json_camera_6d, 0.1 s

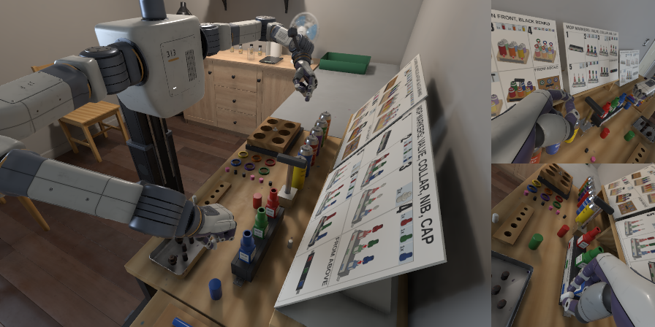R -73 178 570, 1 80 60, 67 -45 59, 1, tips 15 35 124, 16 57 126, 6 44 67, -10 40 59, -21 40 54. L 160 -228 834, -56 83 -3, -68 -43 59, 0, tips 33 -78 95, 28 -110 121, 5 -40 64, -9 -38 59, -22 -37 55. Base. Camera 601, -1 -80 -60
{"right": {"position": [-0.073, 0.178, 0.570], "rotation": [-0.738, -0.394, 0.547, 0.674, -0.446, 0.588], "gripper": 0.001, "thumb": [0.015, 0.035, 0.124], "index": [0.016, 0.057, 0.126], "middle": [0.006, 0.044, 0.067], "ring": [-0.010, 0.040, 0.059], "little": [-0.021, 0.040, 0.054]}, "left": {"position": [0.160, -0.228, 0.834], "rotation": [-0.479, -0.353, -0.804, -0.677, -0.434, 0.594], "gripper": 0.000, "thumb": [0.033, -0.078, 0.095], "index": [0.028, -0.110, 0.121], "middle": [0.005, -0.040, 0.064], "ring": [-0.009, -0.038, 0.059], "little": [-0.022, -0.037, 0.055]}, "base": [0.000, 0.000, 0.000]}

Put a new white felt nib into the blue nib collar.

{"right": {"position": [-0.025, 0.141, 0.547], "rotation": [-0.738, -0.400, 0.544, 0.675, -0.449, 0.586], "gripper": 0.000, "thumb": [0.016, 0.044, 0.122], "index": [0.017, 0.049, 0.123], "middle": [0.006, 0.044, 0.065], "ring": [-0.010, 0.041, 0.058], "little": [-0.021, 0.040, 0.053]}, "left": {"position": [0.161, -0.227, 0.834], "rotation": [-0.479, -0.353, -0.804, -0.677, -0.434, 0.594], "gripper": 0.000, "thumb": [0.033, -0.078, 0.095], "index": [0.028, -0.111, 0.121], "middle": [0.005, -0.041, 0.064], "ring": [-0.010, -0.038, 0.058], "little": [-0.022, -0.037, 0.054]}, "base": [0.000, 0.000, 0.000]}
